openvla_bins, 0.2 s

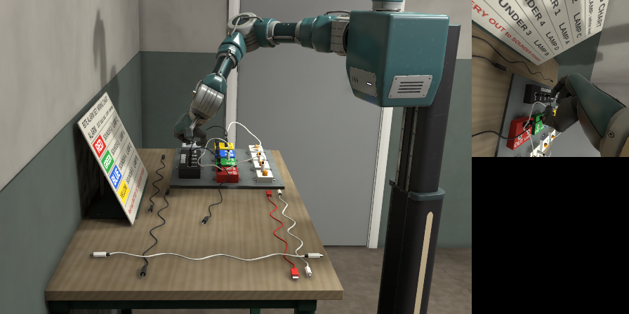R -125 -38 1704, 26 62 74, -88 -16 44, 10, tips 17 29 106, 17 65 108, 6 43 74, -10 40 66, -21 39 60. Base. Camera 591, 3 -96 -29

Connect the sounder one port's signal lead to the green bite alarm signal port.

138 135 92 87 110 143 27 128 128 128 128 128 128 128 128 128 128 128 128 128 128 128 128 128 128
